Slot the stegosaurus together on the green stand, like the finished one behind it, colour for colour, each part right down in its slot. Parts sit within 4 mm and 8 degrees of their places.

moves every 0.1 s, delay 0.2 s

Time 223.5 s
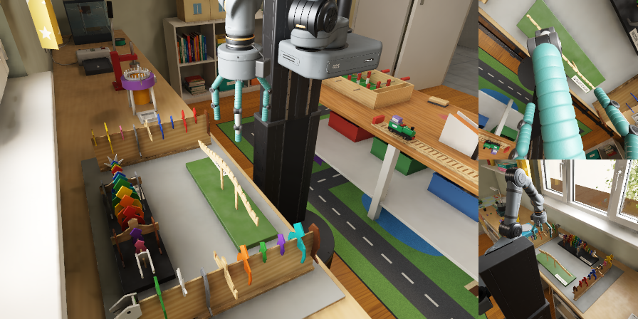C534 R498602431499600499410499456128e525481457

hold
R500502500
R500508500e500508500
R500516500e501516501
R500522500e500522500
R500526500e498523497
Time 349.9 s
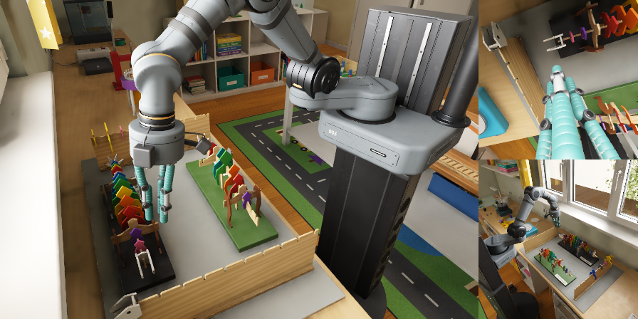C534 R455622375489599487423499564021e505520414

R478522444497519504500
R480531450497517504500
R486526466498512503500
R491515483499506502500
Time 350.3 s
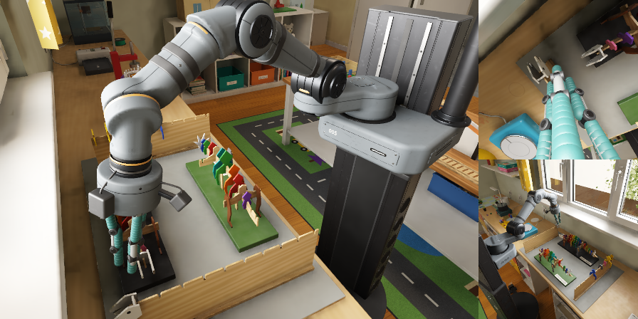C534 R444629346481598488449500586021e500534394

R495505496499502502500
hold
hold
hold
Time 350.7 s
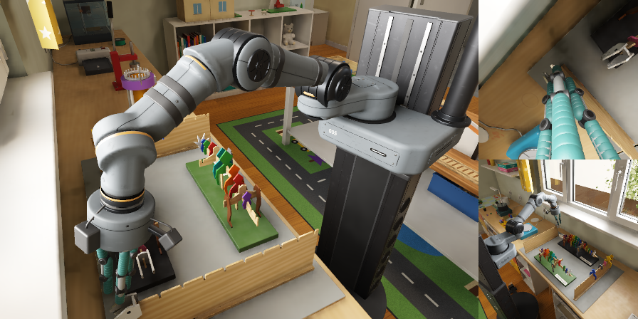C534 R442635339478597489456500590021e499545385

R499506500
R499511500
R499516500
R500518500
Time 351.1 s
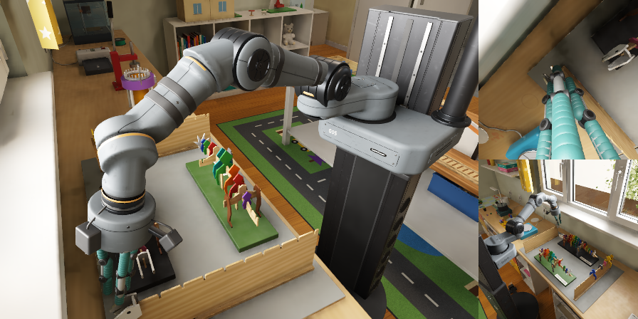C534 R441637339478597489456500590021e499545385

R500517500
R500512499
hold
hold
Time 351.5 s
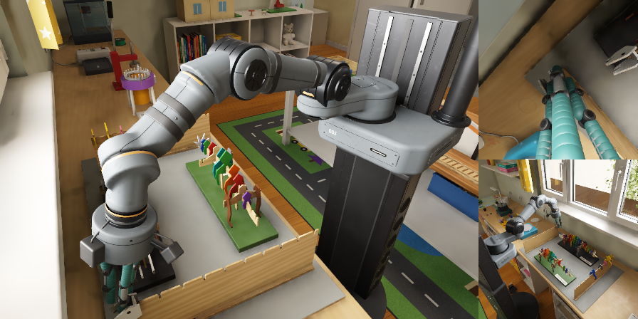C534 R441644339478597489456500590021e498549384

R500500500
hold
R500500500500500500480
hold
hold
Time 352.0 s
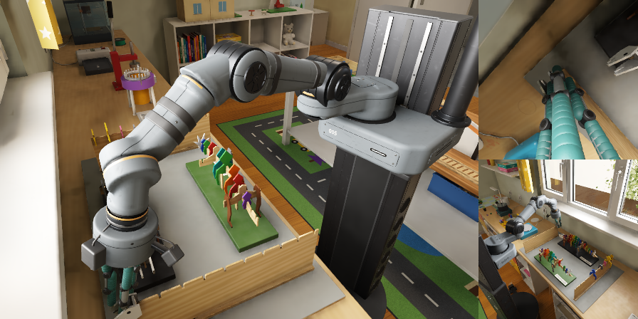C534 R441645339478597489456500590021e498550384

hold
hold
hold
hold
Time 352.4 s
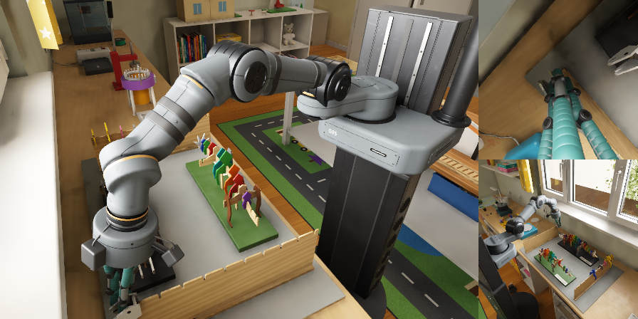C534 R441644338478597489456501590010e498550384

hold
R500499501
R500495501
R500488500
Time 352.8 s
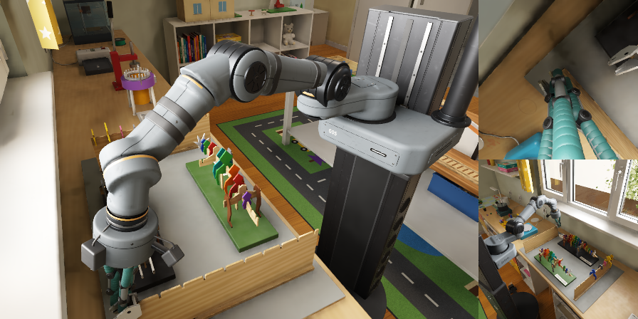C534 R441644338478597488456501590009e498550384

R500478500
R502472502500498500500
R510477509500493500500
R520488519500486500500
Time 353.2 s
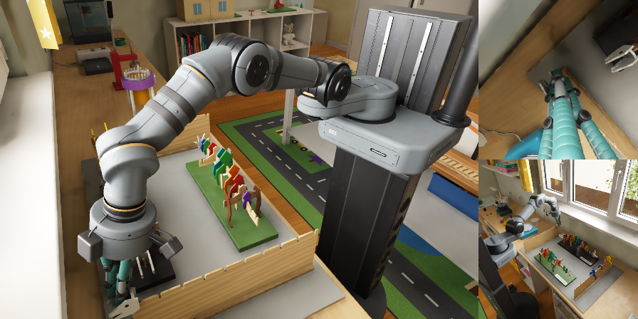C534 R441638339478597489456500590009e498547384

R533495531499478500500
R542498540499472500500
R547500544500469500500
R548501544500467499500
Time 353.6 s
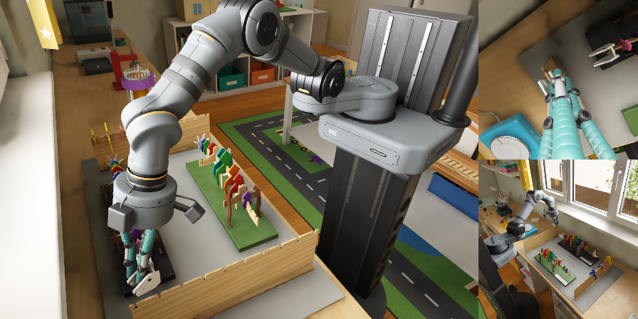C534 R452633348480596482435500576009e502533394

R548501543500467498500e513483547
R548501544500467498500
R548500544499468498500
R548500543499468499500
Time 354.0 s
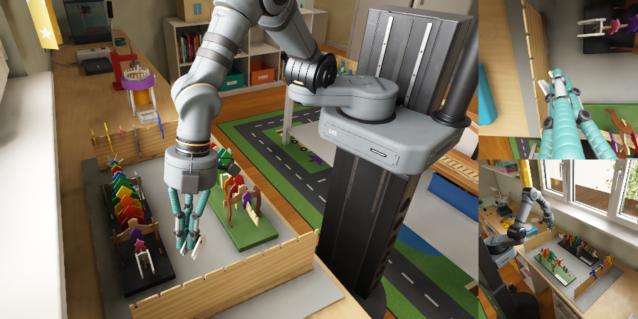C534 R472633367489596475407499537009e509521413

R548504543499467499500
R547508543499467498500
R544519540499469498500
R540528535499473498500
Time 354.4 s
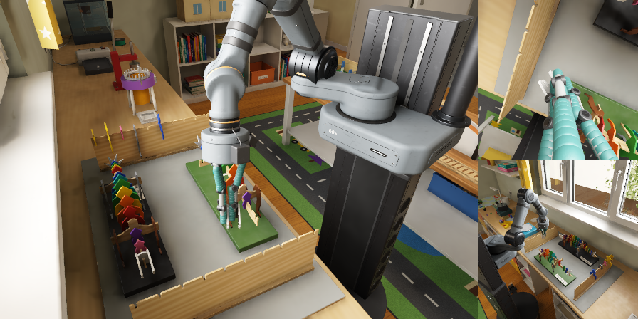C534 R492634386501596471401498490009e516517431

R527526523500482498500
R514517512500490499500
R504509504
R501503501
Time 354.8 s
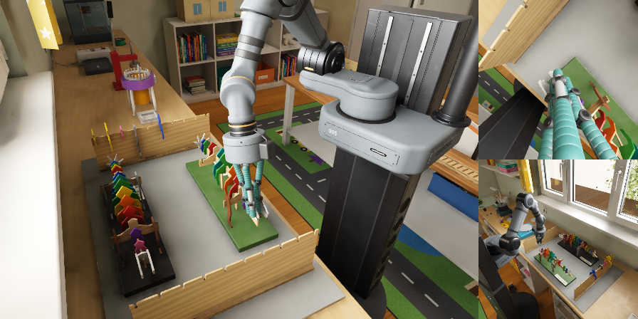C534 R507644399512596473409499458009e519521439

R500500500
hold
R500501500
R500505499503500500500
R500510499505501501500
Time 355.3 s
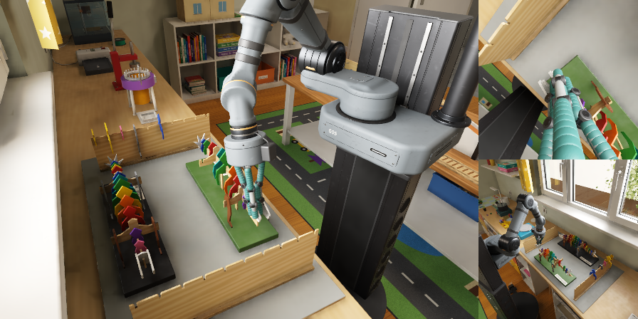C534 R507645400512596473410499456009e519523439

R500513499504501501500
R501514500
R501514500
R500514500
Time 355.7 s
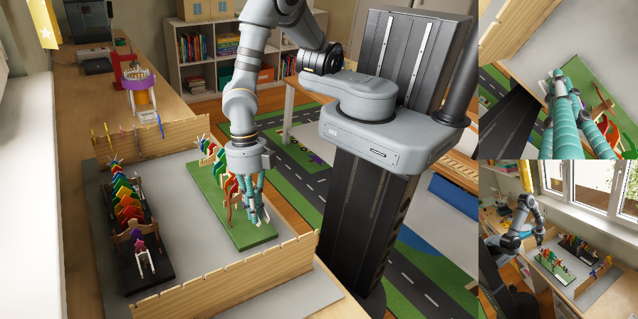C534 R507650399512597478410501457009e517525435

R500512500
R500508500
R500504500
hold
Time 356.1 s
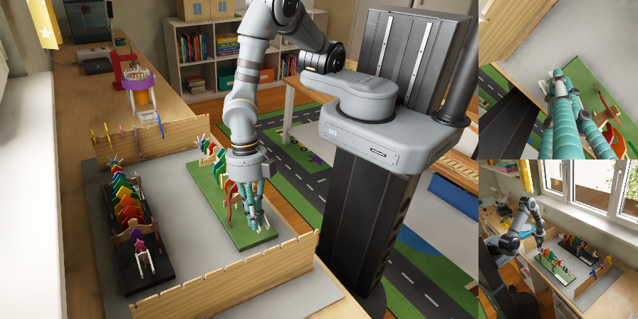C534 R507655399512597478410501457009e516530433

hold
R500501500500500500511
hold
hold
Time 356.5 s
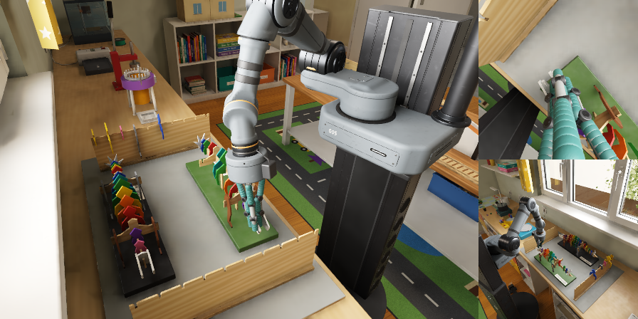C534 R507656399511597478410501457009e516530433

hold
hold
hold
R500494500
R500483500
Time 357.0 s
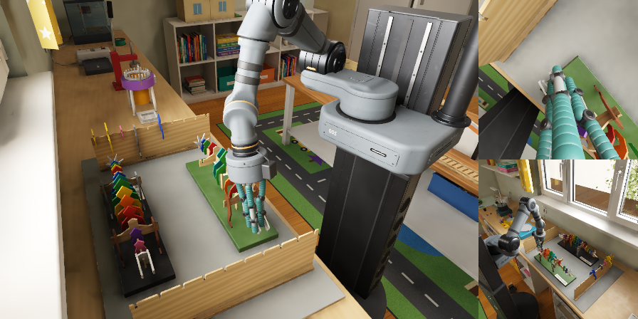C534 R508656399511597478410501457020e516531433

R500468500
R500455500
R500448500
R501446500
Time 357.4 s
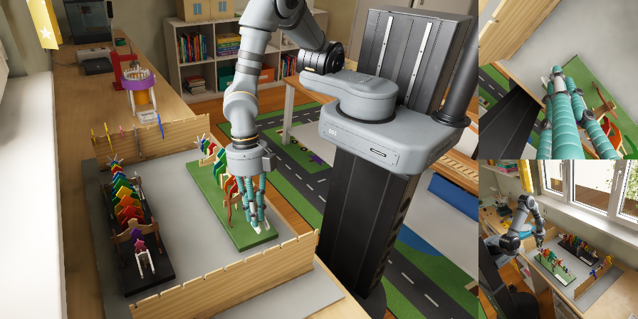C534 R507651399511597478410500457020e518524435

R501452500
R500463501
R499478501
R499490500
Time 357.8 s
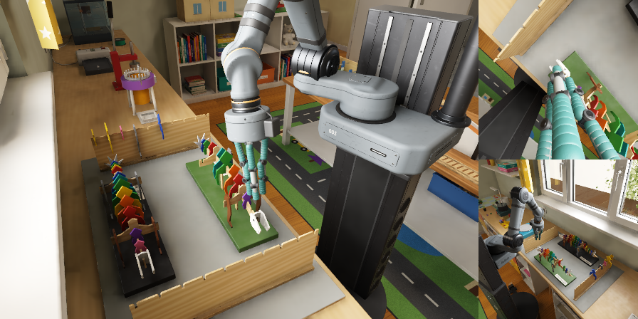C534 R508626399511597477410500457020e526509443

R500498500
hold
hold
B500498500
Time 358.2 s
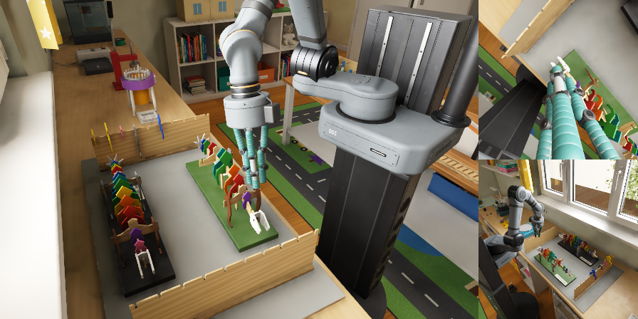C534 R507620400511597478410501457020e528507446

B498493499
B496485497
B494476495
B492468494
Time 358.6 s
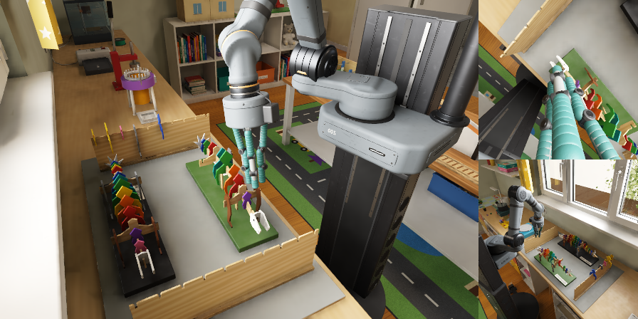C534 R507620401511597478410501457020e528507447

B491461493
B490455492
B488449490
B487443489
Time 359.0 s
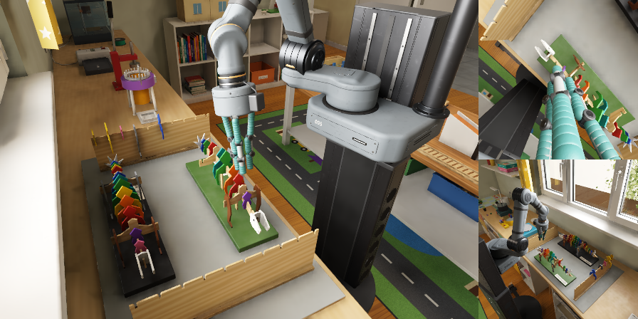C534 R499620417511597478409501459020e522507460

B487439489
B487435488
B487433487
B487431487
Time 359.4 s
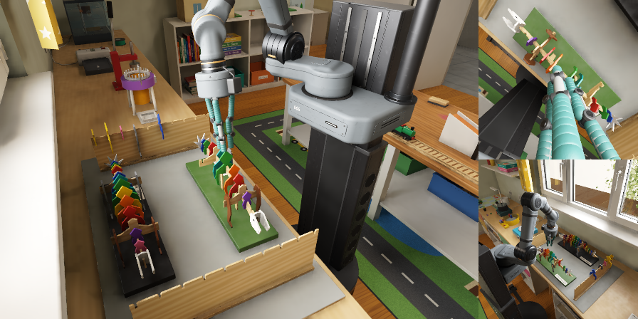C534 R486620443510597477408501462020e511507484

B488431487
B489430487
B489432487
B490434488
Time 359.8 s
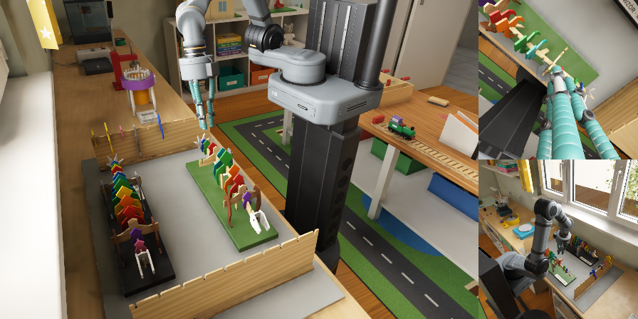C534 R472620470509597477406501465020e497507514

B492437489
B493441489
B494447490
B495453491
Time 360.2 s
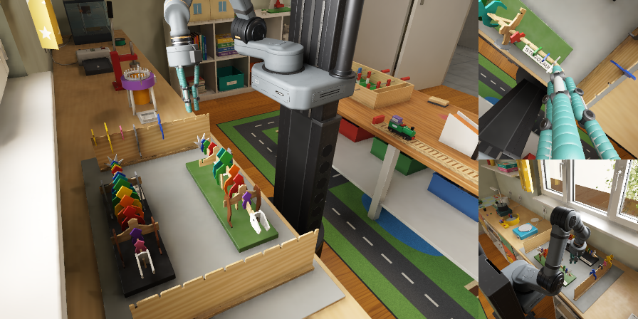C534 R455620503508597476405501469020e484507543

B495459493
B496466494
B498474495
B499482496
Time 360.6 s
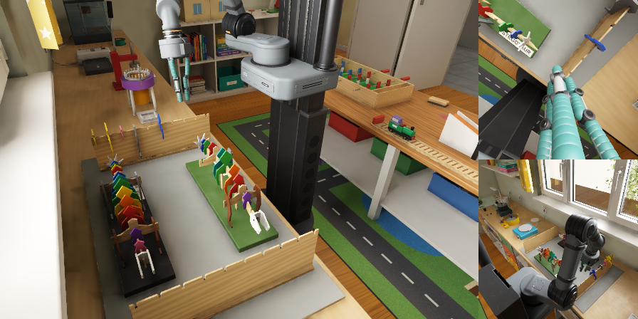C534 R446620523508597476404501471020e474507564

B499490498
hold
hold
hold
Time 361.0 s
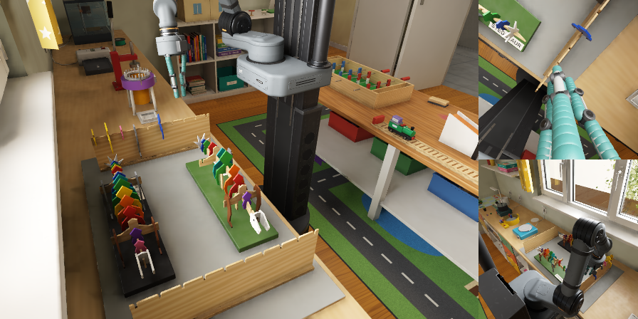C534 R442620531508597476404501472020e470507572

hold
hold
hold
hold
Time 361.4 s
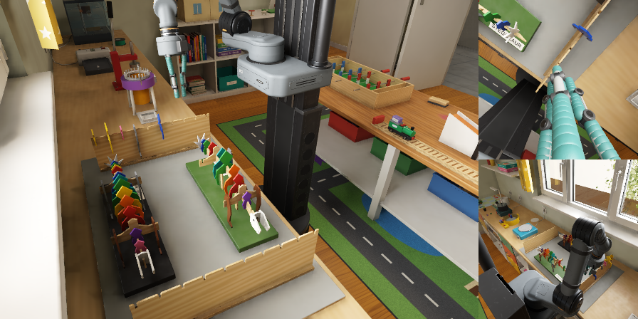C534 R442620530508597476404501472020e471507572

R497498498501502500504
R492496495502505501500
R480496488504513502500
R468497481506521502500
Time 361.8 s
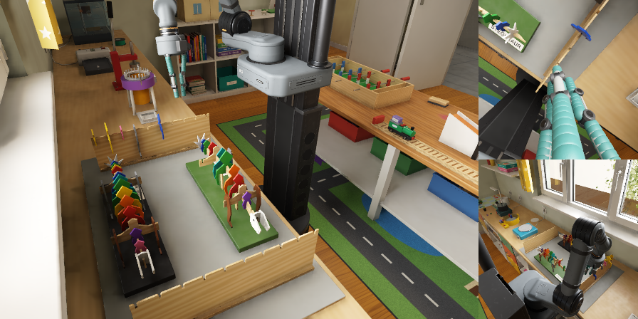C534 R441619530507597477403501474021e471507572

R459501476508526502500
R456507474509528502500
R455516473509529501500
R456525474509529500500
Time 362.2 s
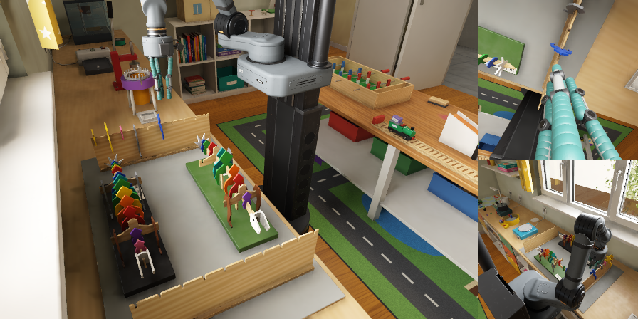C534 R427619521499599485400500506024e465508563

R458532475509527500500
R463535478508524500500
R476532485505516500500
R488526493502508500500
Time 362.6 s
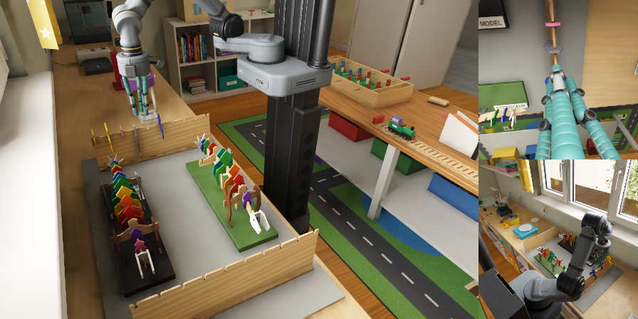C534 R409630510498600500411498545024e450519543

R495517499500503501500
R499509500
R500504500
hold
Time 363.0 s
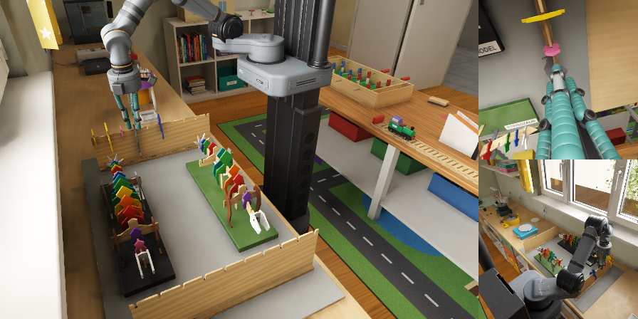C534 R404640507498600503417497556024e441529533

hold
hold
R501500500500500500476
R501500499
hold
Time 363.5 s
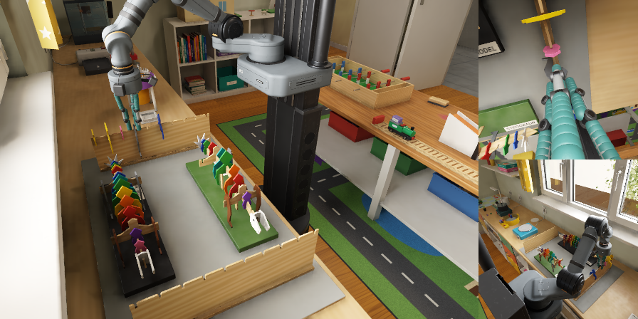C534 R404641507498600503417497555024e441530534

hold
hold
hold
hold
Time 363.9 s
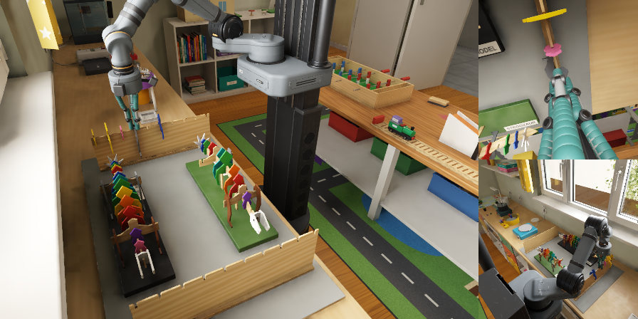C534 R404641507498600503417496555010e441530533

hold
R500496500
R500489500500501500500
R500474500
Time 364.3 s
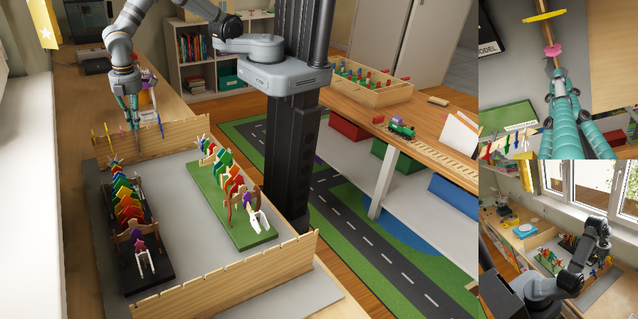C534 R404641507498600503417497555009e441530533

R501458501
R501446501
R501441500
R505447496
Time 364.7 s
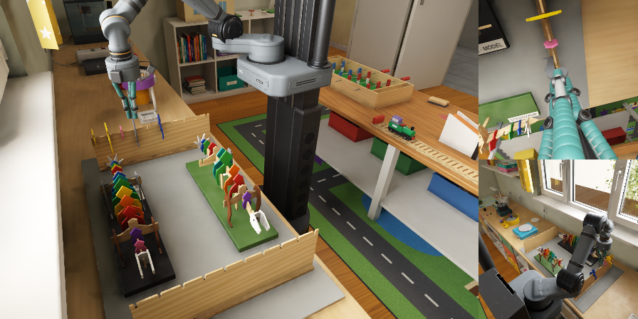C534 R404627507497600503417496556008e445524536

R514458490
R526473482
R537487474500500499500e519493493
R544497469
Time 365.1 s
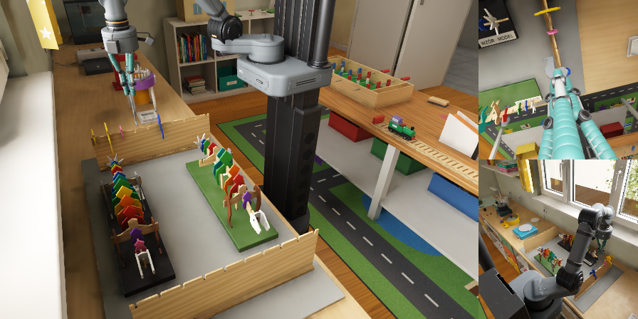C534 R408606504497600502417496556008e452515539

R546500468
R546501468499500498500
R546501467
R545500468
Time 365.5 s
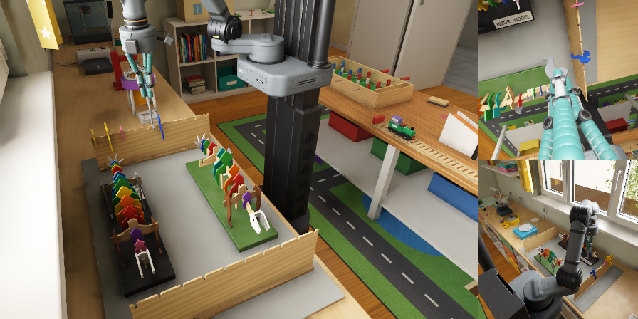C534 R427604491498600502417497556008e461512535

R545500467499500499500
R546500467499499498500
R545500468
R543500470499500499500
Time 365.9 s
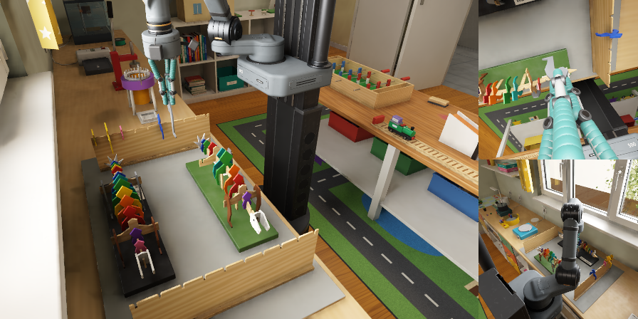C534 R447604477500600501417499556008e470511527

R541500471
R531500477499500499500
R518501487
R507501495
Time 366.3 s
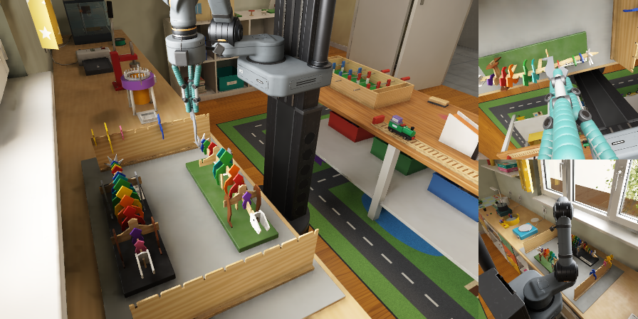C534 R466604464501600501417501556008e477511518

R502500499
hold
hold
hold
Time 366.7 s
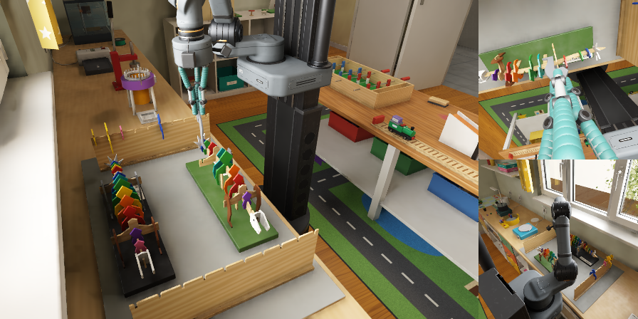C534 R469604461502600500417502556008e479512516

R499509500
R500519500
R500528500
R500534500
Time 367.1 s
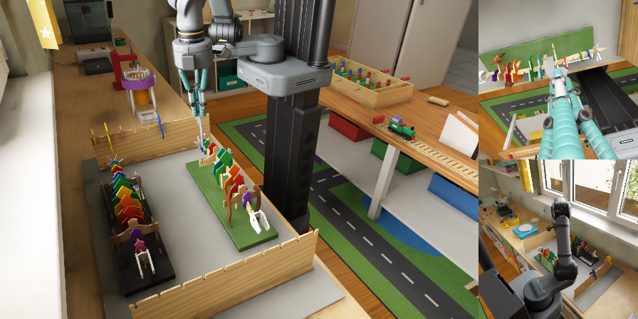C534 R469607461502600500417501556008e479512515

R500538500
R500538500e496517491
R500535500
R500530500
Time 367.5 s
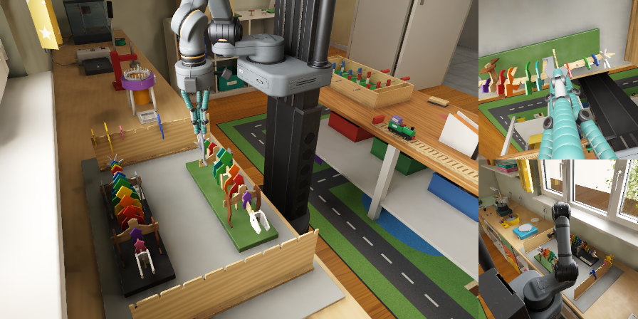C534 R469622461502600501417501556008e478517511

R500525500
R500519500
R500514500
R500511500
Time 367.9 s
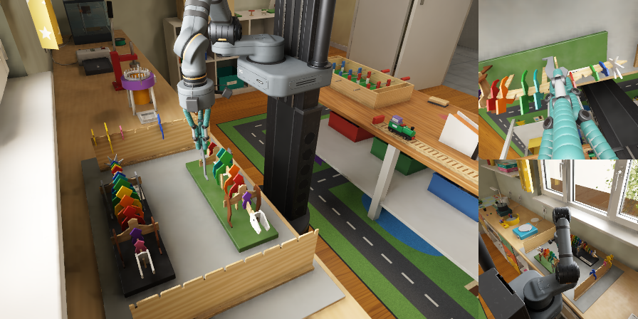C534 R469635461502600500417501556008e477523506

R500510500
R500510500
R500510500
R500511500
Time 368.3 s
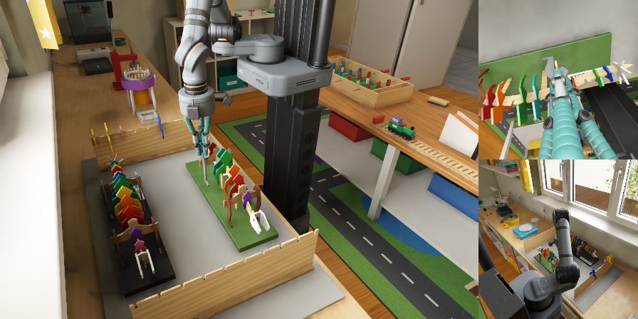C534 R469640461502600500417501556008e476526504

R500510500499500501500
R500507500499500502500
hold
R500499500
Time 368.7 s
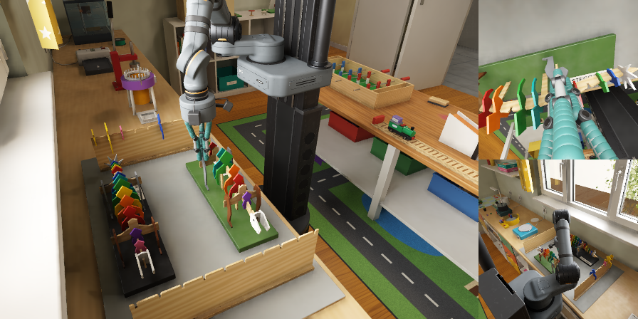C534 R469644461501600500417501556008e476528503

hold
hold
hold
hold
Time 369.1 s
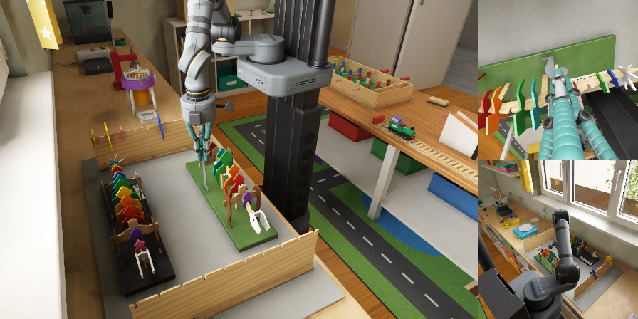C534 R469644461500600499417501556008e477528503

hold
hold
R500500501500500500516
hold
hold
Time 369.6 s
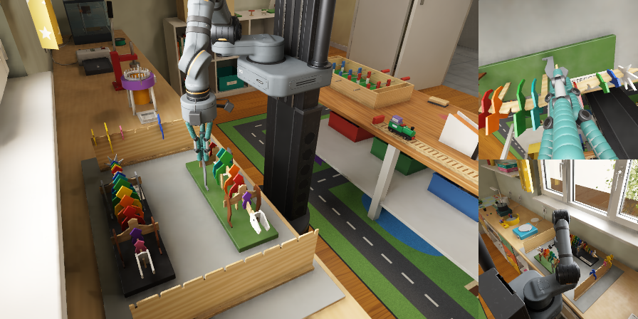C534 R469644461500600499417501556008e477528503

hold
hold
hold
R499495500
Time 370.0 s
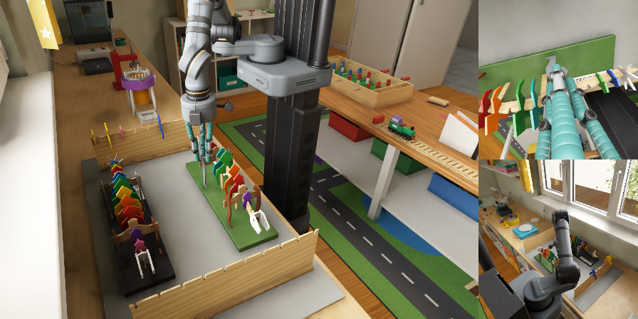C534 R469644461500600499417501556024e477528503

R498485501
R489472505
R476459510
R462460516
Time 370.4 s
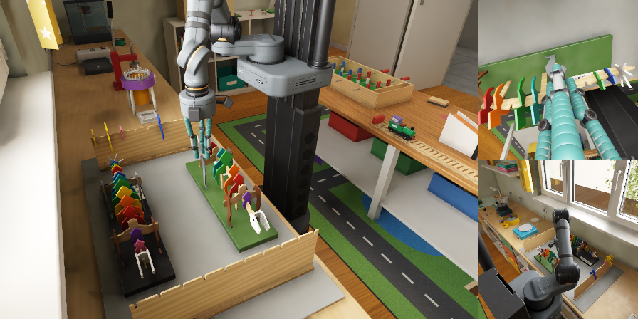C534 R469641462500600499417501556024e477527504

R453476520
R448490522
R447498522
R447500522
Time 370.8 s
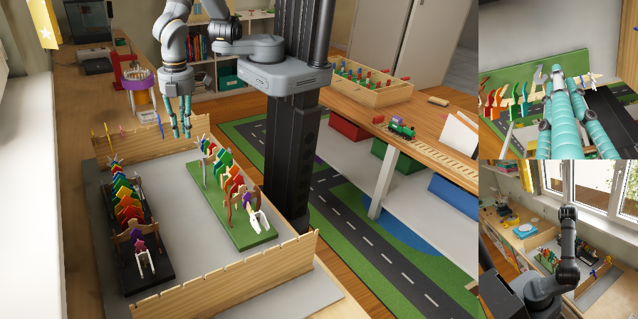C534 R451626469500600499417501556024e470519514

R448500522
R448500522
R447500522
R447501521
